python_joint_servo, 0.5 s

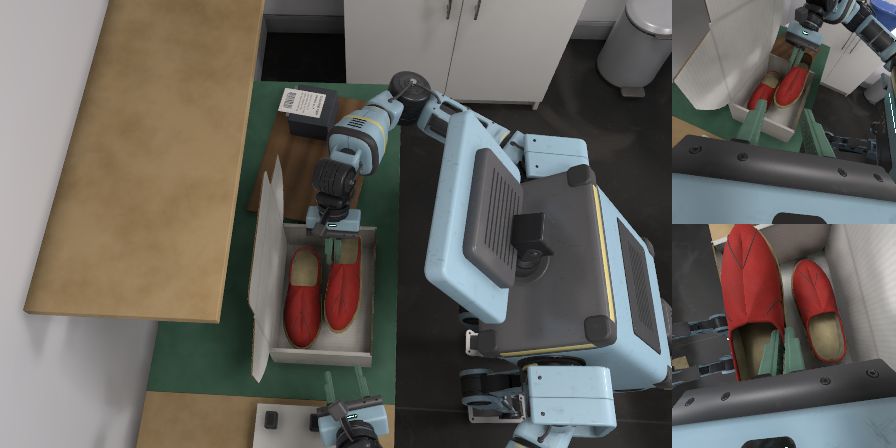R joints 133 34 -78 99 -71 77 -21, 531 -54 172, 2 50 -87, 100 -4 0, 5. L joints 116 63 -38 105 -53 79 -24, 489 236 330, 21 -84 -49, -97 -24 1, 44. Torso joints 253. Base. Camera 450 458 1465, 5 -42 -91, -100 -5 -4
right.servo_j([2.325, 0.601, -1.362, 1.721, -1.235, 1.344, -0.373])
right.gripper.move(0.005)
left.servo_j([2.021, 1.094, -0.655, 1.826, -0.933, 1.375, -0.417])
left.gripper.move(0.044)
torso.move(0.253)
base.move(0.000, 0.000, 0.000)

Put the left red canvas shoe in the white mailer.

right.servo_j([2.314, 0.565, -1.359, 1.678, -1.229, 1.355, -0.425])
right.gripper.move(0.000)
left.servo_j([2.021, 1.095, -0.655, 1.826, -0.932, 1.374, -0.418])
